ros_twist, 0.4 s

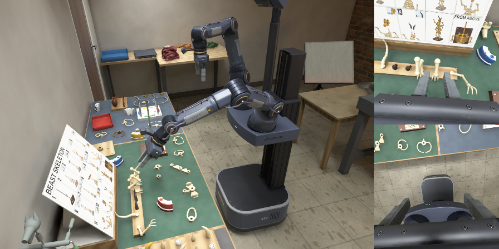R 377 -16 377, 0 0 -100, 0 -100 0, 110. L 755 365 144, 65 2 -76, 4 -100 0, 27. Base. Camera 704 1265 849, -16 -85 -51, -98 21 -5

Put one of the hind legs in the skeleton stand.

right_twist: {linear: {x: 0.001, y: 0.000, z: 0.000}, angular: {x: 0.00, y: 0.00, z: 0.00}}
right_gripper: {position: 0.110}
left_twist: {linear: {x: 0.066, y: 0.000, z: -0.074}, angular: {x: 0.01, y: 0.02, z: -0.02}}
left_gripper: {position: 0.027}
cmd_vel: {linear: {x: 0.000, y: 0.000}, angular: {z: 0.000}}
